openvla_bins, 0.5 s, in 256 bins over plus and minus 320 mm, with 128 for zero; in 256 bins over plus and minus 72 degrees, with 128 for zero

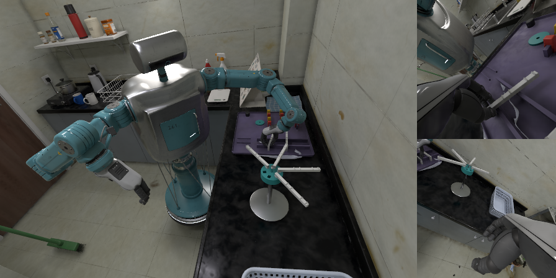R -221 159 579, -8 67 74, 89 38 -25, 52, tips 15 14 124, 21 80 125, 4 80 125. L 328 25 1040, 13 78 61, 92 12 -36, 5, tips 15 -37 125, 24 -57 126, 7 -58 125. Base. Camera 766, -14 -77 -62

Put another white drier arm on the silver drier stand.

128 128 128 128 128 128 138 128 128 128 128 128 128 128 128 128 127 124 124 128 128 128 0 128 128 128 128 128 128 128 128 128 128 128 128
